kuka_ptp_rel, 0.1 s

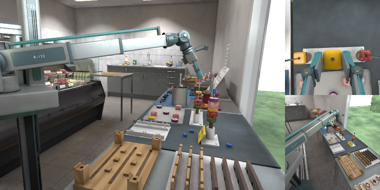R joints -63 99 219 219 -16 -74 -146, 554 844 1070, 43 25 -87, 50 -87 0, 34. Torso joints 632. Base. Camera 1110 -117 1167, -71 67 -20, 68 73 3

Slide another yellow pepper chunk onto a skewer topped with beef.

PTP_REL {A1 0.00, A2 -0.61, A3 -0.7, A4 -0.7, A5 -0.05, A6 0.59, A7 0.18}
GRIP(31.0)
